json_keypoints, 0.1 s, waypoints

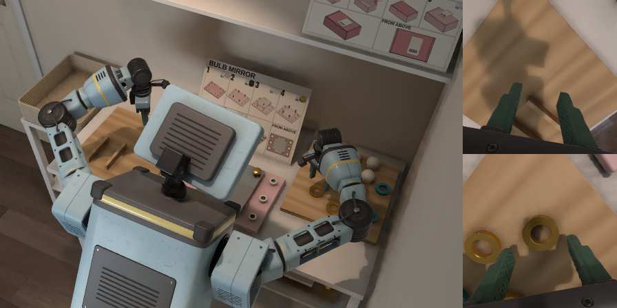R 593 -312 77, -1 -2 -100, 53 85 -2, 63. L 524 336 174, 1 0 -100, -87 -50 -1, 43. Base. Camera -596 -493 1470, 62 27 -74, 42 -91 2
{"right": {"points": [594.1, -310.0, 197.1, 571.1, -347.1, 77.9, 615.1, -277.0, 76.4]}, "left": {"points": [523.5, 336.3, 293.8, 497.2, 320.9, 173.6, 551.5, 352.0, 174.1]}, "base": [0.0, 0.0, 0.000]}

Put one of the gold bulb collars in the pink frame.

{"right": {"points": [592.7, -307.5, 175.8, 570.0, -344.6, 56.6, 614.0, -274.5, 55.1]}, "left": {"points": [523.8, 335.9, 293.6, 497.4, 320.7, 173.3, 551.8, 351.6, 173.8]}, "base": [0.0, -0.3, 0.000]}
